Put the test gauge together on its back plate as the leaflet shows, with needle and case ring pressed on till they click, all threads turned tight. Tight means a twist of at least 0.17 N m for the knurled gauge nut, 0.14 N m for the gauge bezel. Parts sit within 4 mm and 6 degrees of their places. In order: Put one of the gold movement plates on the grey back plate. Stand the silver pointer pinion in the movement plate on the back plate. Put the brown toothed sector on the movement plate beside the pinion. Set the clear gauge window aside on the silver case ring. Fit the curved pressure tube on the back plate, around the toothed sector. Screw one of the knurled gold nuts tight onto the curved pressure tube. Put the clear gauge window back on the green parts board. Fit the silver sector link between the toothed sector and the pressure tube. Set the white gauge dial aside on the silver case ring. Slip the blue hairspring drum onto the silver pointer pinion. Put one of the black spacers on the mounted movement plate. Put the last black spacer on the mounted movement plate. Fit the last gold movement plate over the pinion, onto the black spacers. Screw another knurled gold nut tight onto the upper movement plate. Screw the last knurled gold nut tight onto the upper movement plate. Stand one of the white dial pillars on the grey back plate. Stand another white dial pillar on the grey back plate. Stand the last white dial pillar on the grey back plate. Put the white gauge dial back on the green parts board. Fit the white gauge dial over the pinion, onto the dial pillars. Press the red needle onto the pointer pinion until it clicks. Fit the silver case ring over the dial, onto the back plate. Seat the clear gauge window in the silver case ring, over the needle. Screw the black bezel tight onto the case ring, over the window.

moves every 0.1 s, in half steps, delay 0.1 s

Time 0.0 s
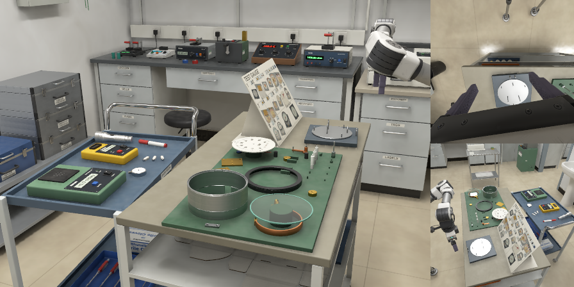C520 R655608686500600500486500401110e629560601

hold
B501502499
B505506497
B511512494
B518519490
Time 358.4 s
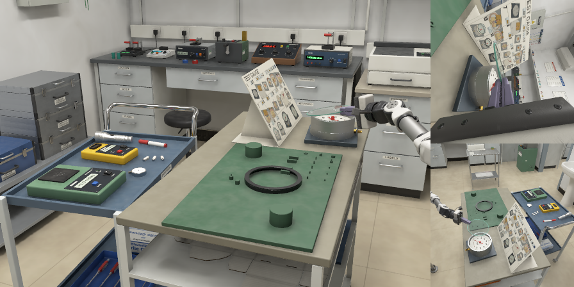C520 R614617654450519584485402513002e656614514

R539506560516516518500
R533528551515512515500
R525548539512510512500
R517552522508506508500
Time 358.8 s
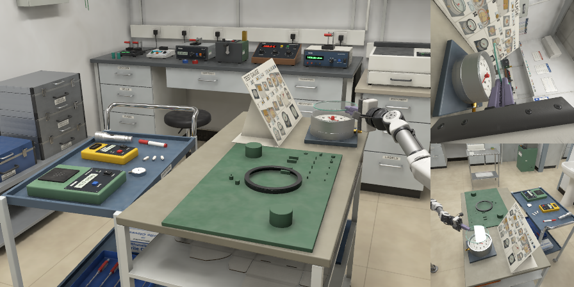C520 R621621665457504590498400503002e655633523

R508546508
R502528501
hold
hold
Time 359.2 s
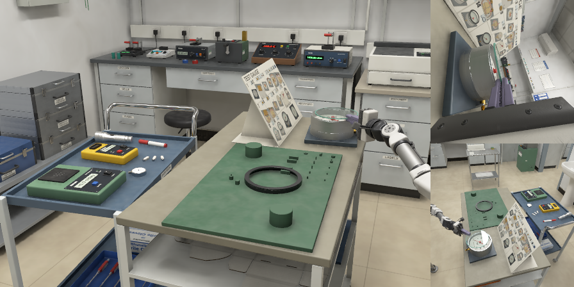C520 R623628667459501591500400501002e661644526

hold
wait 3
R502502501
R502506501
R502508501
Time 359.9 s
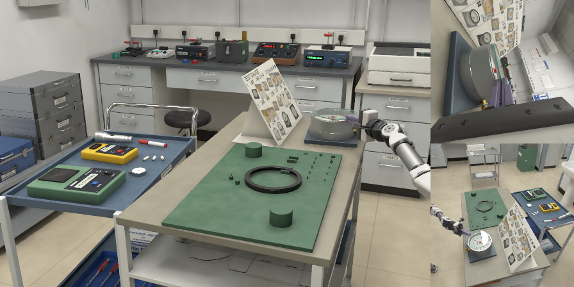C520 R623629667459501591500400501002e661643526

R502508501
R502508501
R500508500
R498508499
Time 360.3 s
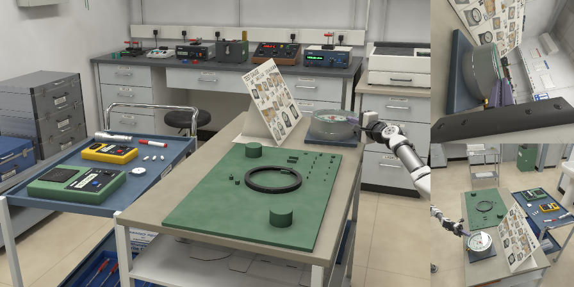C520 R624631668459501591500400501002e662645526

R500506500
R500506500
hold
R500500500500500500500
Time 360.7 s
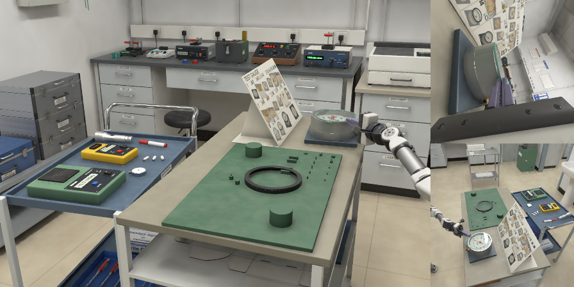C520 R623632668459500591500400500002e663646526

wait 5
R500500500500500500510
R498500499498500499509
hold
hold
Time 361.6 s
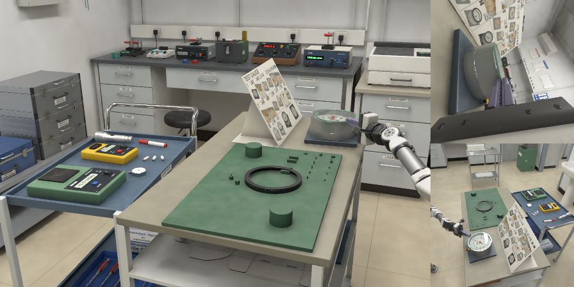C520 R623632668459500591500400501006e663646526

hold
R506500492
R511500479
R513492471
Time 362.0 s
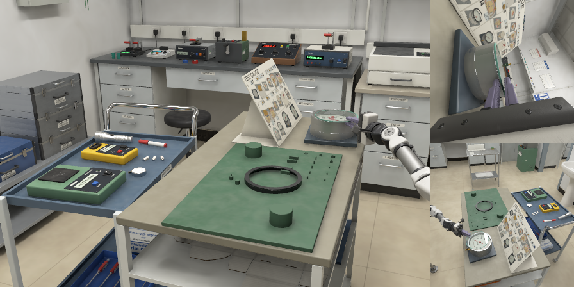C520 R624632667459501591500400501011e663645525

R513480471
R511466481
R504456491500500500489
R501444498
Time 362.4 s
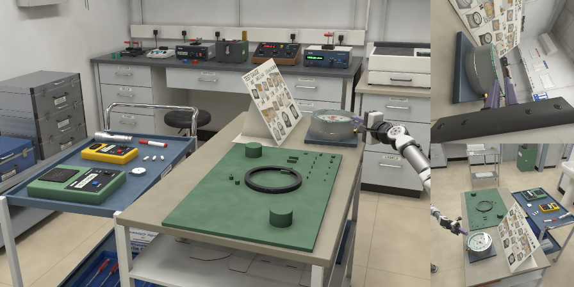C520 R626628661459501591500400501011e666641520

R500432500
R502432501
R499444502
R499464502
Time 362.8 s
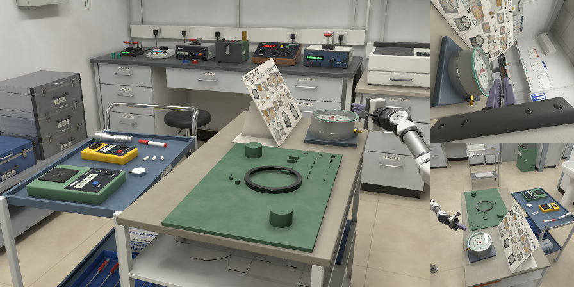C520 R626615661459501591499400501000e658632519

R497484501
hold
hold
hold
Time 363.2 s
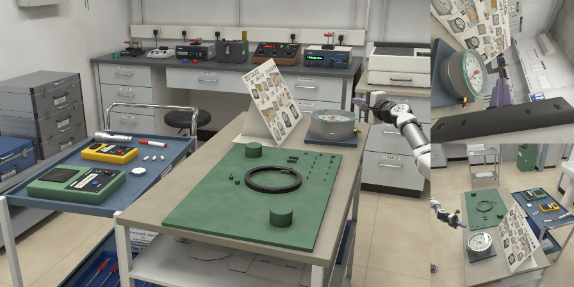C520 R626610661459501591500400501000e656628520

hold
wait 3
R500496504499504506500
R502490512499506517500
R500484520496510529500
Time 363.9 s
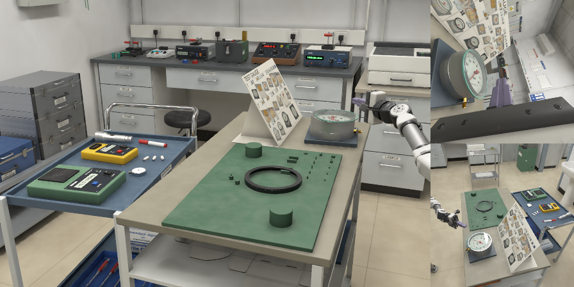C520 R626610662460500592501400501000e656628520

R503480529496514540500
R507476535493518551500
R514474543493524562500
R521474548493528573500
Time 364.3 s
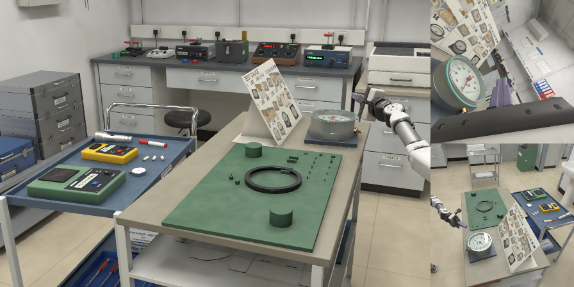C520 R626607666467495594523403502000e650624522

R528478551493532582500
R538486553493536593500
R544496554494540600500
R548508551496544607500e451454559
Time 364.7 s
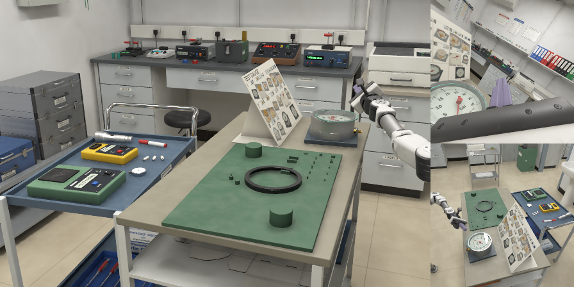C520 R632602678497489599577436495000e641615530

R550522545496550611500e450442566
R547532538495554613500
R538544529494558615500
R524554519495564613500
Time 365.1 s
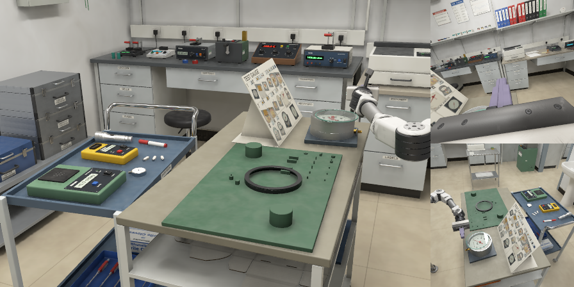C520 R642606688535506594593507465000e631605543

R508556512494568611500
R489554504490570605500
R471544496488570599500
R456532490485568591500e489436582
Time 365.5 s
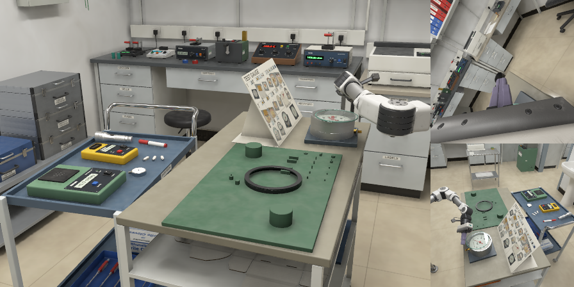C520 R644617690554547570537561430000e624593560

R446516488482566584500e495438583
R440500487479564574500e500444581
R436484486476558566500e505446574
R439472485476550557500e508452567
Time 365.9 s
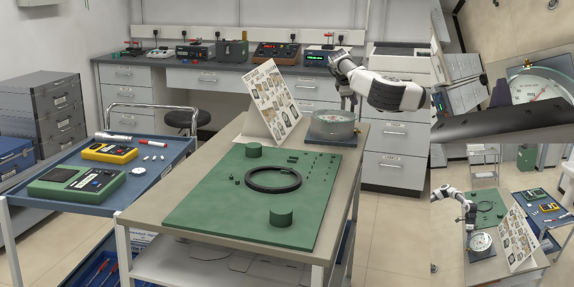C520 R633621688540584538463552423000e623580577

R445462485475544548500e511456561
R454458487476538540500e512462553
R463458489478530532500e513468545
R472462490481524524500e513474536
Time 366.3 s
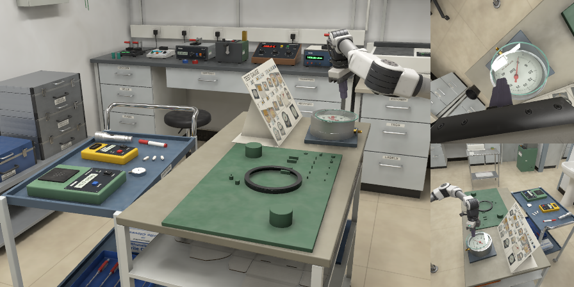C520 R621614685515598513426520436000e625572590

R479468493486518518500e510482528
R485476494490512513500e506488518
R493486497494506508500
hold
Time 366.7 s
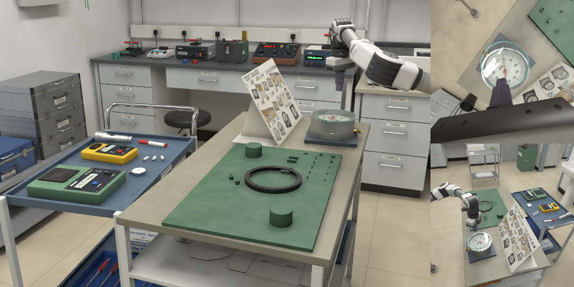C520 R617607684502600501416502446000e627567596

hold
R500504500
R500524500
R500550500
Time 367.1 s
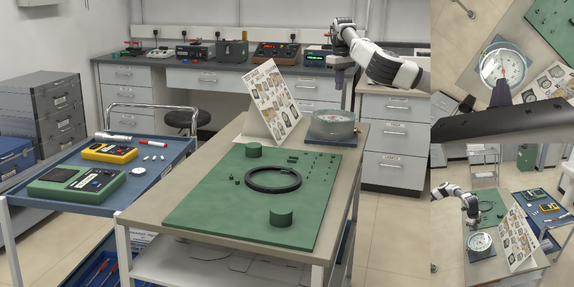C520 R616606683500600500416500446000e627567596

R498576499
R498590499
R500582500
R502562501
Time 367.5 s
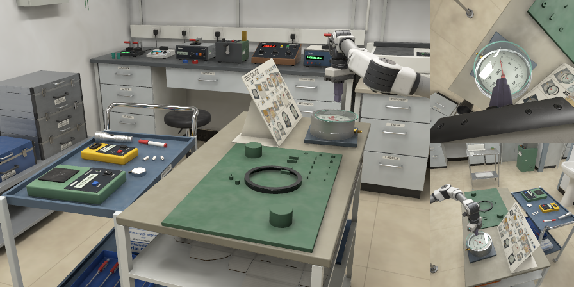C520 R616618683500600500416500446000e625574594

R500534500
hold
hold
hold
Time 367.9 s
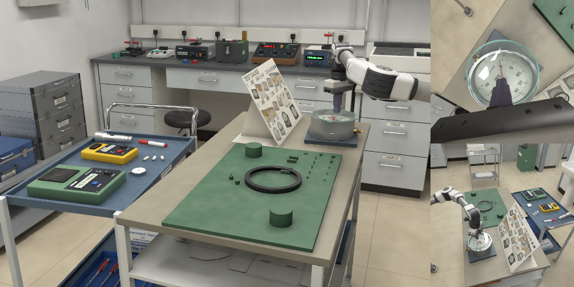C520 R616629683501600500416500446000e624578594

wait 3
R500510500
R500520500
R498524499
R500518500
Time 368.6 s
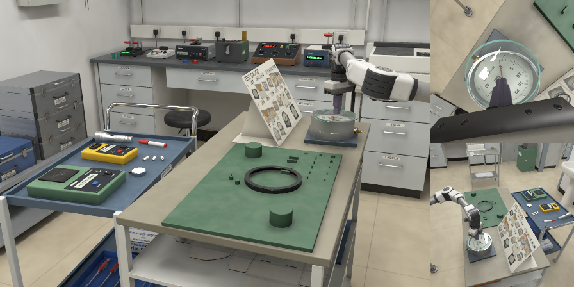C520 R616630683501600500416500446000e624579594

R500514500
R500520500
hold
hold
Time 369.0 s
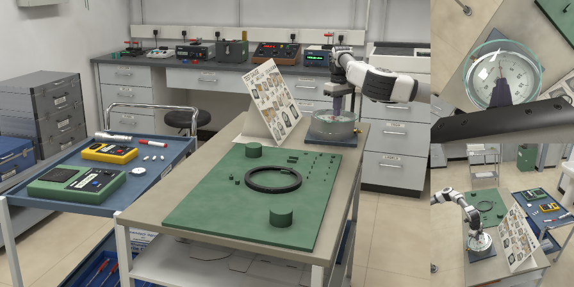C520 R616632683500600500416500446000e623579593

hold
R499504502
R501490498
R506488485
R513490469
